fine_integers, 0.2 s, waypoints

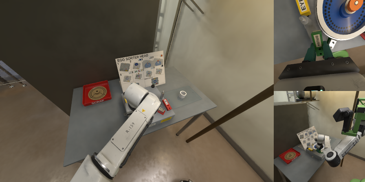R 737 28 946, 14 -4 -99, -30 -95 0, 27. Base. Camera 509 154 1445, 57 -35 -75, -52 -85 0
73676,2828,94604,30733,-4802,2328,2728,0,0,0

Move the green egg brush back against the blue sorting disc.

72720,-494,96581,29630,-9848,811,0,-5,3,3
